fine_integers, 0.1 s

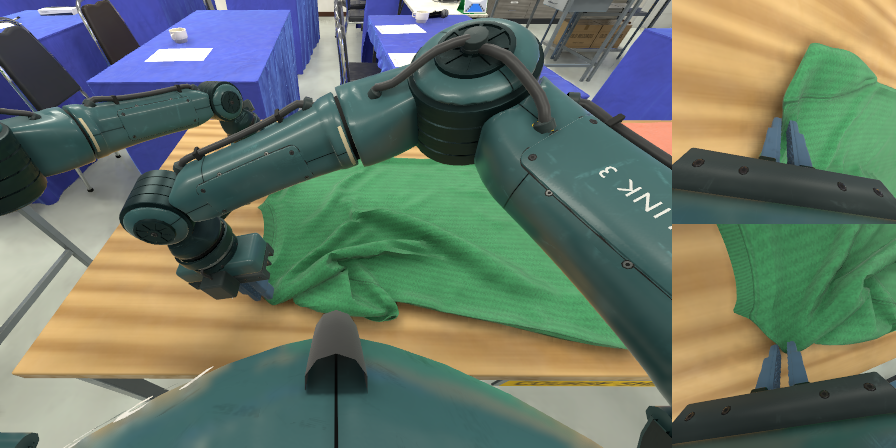R 318 120 827, 5 -28 -96, -1 -96 28, 11. L 627 122 831, 23 -38 -89, -10 -92 37, 10. Base. Head 0 48. Camera 108 0 1223, 67 0 -74, 0 -100 0
31764,12028,82687,28613,-48,769,1081,62679,12236,83109,27307,-818,3492,952,0,0,0,4,8387

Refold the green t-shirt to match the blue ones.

31815,12033,82853,28607,-46,764,1422,62680,12238,83199,27307,-815,3504,1455,0,20,0,4,8383
